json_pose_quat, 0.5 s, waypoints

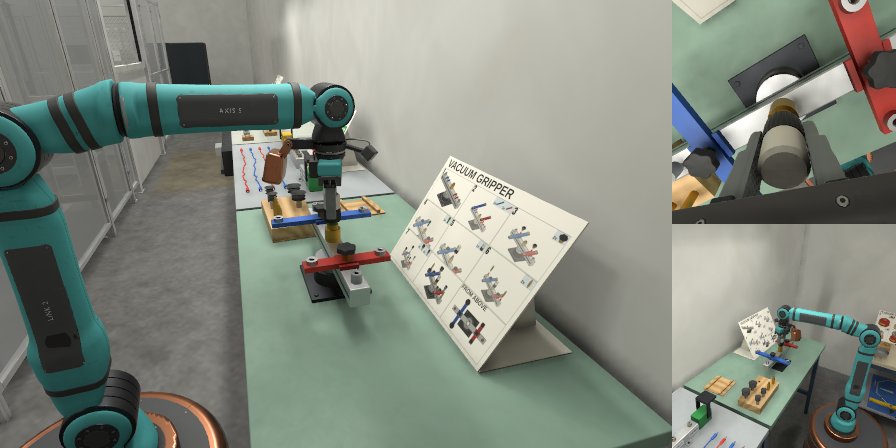R 580 -172 185, 0 0 -100, -65 -76 0, 37. Camera 89 -813 513, 56 72 -41, 78 -62 -2
{"arm": {"position": [0.580, -0.172, 0.185], "rotation": [0.001, -0.939, 0.345, 0.000], "gripper": 0.037}}

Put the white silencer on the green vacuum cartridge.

{"arm": {"position": [0.580, -0.172, 0.171], "gripper": 0.027}}
